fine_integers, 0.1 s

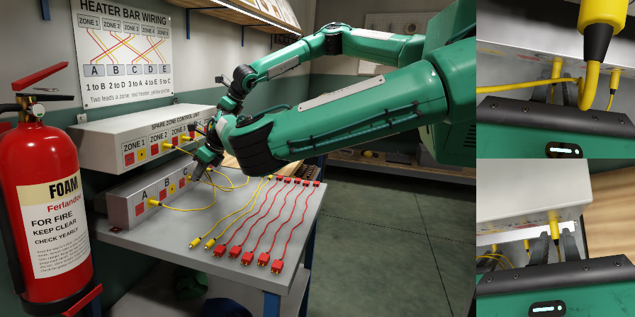R 773 -234 189, 50 -1 -87, 0 -100 0, 23. L 753 -30 58, 50 0 -87, 0 -100 0, 23. Base. Camera 272 812 424, 35 -89 -30, -93 -38 3
77293,-23400,18884,30305,-53,8112,2253,75292,-2978,5758,-30336,81,-8116,2252,0,0,0

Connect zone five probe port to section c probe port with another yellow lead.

75401,-23469,19560,30099,-1238,8039,2253,72887,-2374,7750,-30142,-968,-8049,2253,21,0,0
